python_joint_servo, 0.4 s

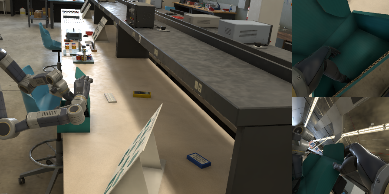R joints 51 39 -36 69 133 -83 -95, 533 -214 1111, 46 85 -25, -9 32 94, 24, tips 26 29 123, 20 69 125, 5 66 124, -12 66 121, -28 68 109. L joints -1 42 -54 85 14 -81 37, 498 -75 899, -4 2 -100, -93 35 4, 96, tips 15 8 124, 21 -101 126, 3 -105 124, -12 -101 121, -28 -99 105. Torso joints 607. Base. Camera 279 -1757 1623, 33 88 -33, 94 -33 7
right.servo_j([0.891, 0.680, -0.635, 1.204, 2.322, -1.451, -1.650])
right.gripper.move(0.024)
right.move_thumb(0.026, 0.029, 0.123)
right.move_index(0.020, 0.069, 0.125)
right.move_middle(0.005, 0.066, 0.124)
right.move_ring(-0.012, 0.066, 0.121)
right.move_little(-0.028, 0.068, 0.109)
left.servo_j([-0.022, 0.737, -0.939, 1.475, 0.240, -1.420, 0.638])
left.gripper.move(0.096)
left.move_thumb(0.015, 0.008, 0.124)
left.move_index(0.021, -0.101, 0.126)
left.move_middle(0.003, -0.105, 0.124)
left.move_ring(-0.012, -0.101, 0.121)
left.move_little(-0.028, -0.099, 0.105)
torso.move(0.607)
base.move(0.000, 0.000, 0.000)

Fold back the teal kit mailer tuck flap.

right.servo_j([0.849, 0.761, -0.648, 1.106, 2.327, -1.586, -1.889])
right.gripper.move(0.001)
right.move_thumb(0.017, 0.043, 0.119)
right.move_index(0.021, 0.057, 0.123)
right.move_middle(0.004, 0.063, 0.124)
right.move_ring(-0.012, 0.064, 0.121)
right.move_little(-0.028, 0.066, 0.109)
left.servo_j([-0.034, 0.745, -0.930, 1.428, 0.290, -1.431, 0.618])
left.gripper.move(0.081)
left.move_middle(0.006, -0.094, 0.127)
torso.move(0.606)
